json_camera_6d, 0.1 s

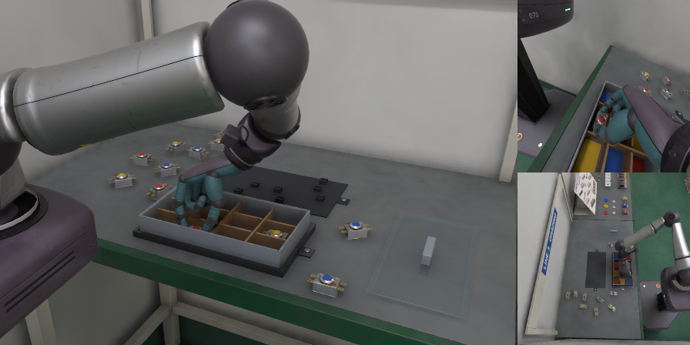R -110 91 890, -15 98 13, -90 -19 38, 15, tips 15 25 124, 16 67 125, 7 43 73, -10 40 66, -21 39 59. Camera 501, 0 -90 -43
{"arm": {"position": [-0.110, 0.091, 0.890], "rotation": [-0.400, 0.056, -0.915, -0.904, -0.189, 0.384], "gripper": 0.015, "thumb": [0.015, 0.025, 0.124], "index": [0.016, 0.067, 0.125], "middle": [0.007, 0.043, 0.073], "ring": [-0.010, 0.040, 0.066], "little": [-0.021, 0.039, 0.059]}}

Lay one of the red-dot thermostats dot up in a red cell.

{"arm": {"position": [-0.110, 0.091, 0.891], "rotation": [-0.400, 0.057, -0.915, -0.904, -0.189, 0.384], "gripper": 0.017, "thumb": [0.015, 0.025, 0.124], "index": [0.015, 0.068, 0.125], "middle": [0.007, 0.043, 0.073], "ring": [-0.010, 0.040, 0.066], "little": [-0.021, 0.039, 0.060]}}
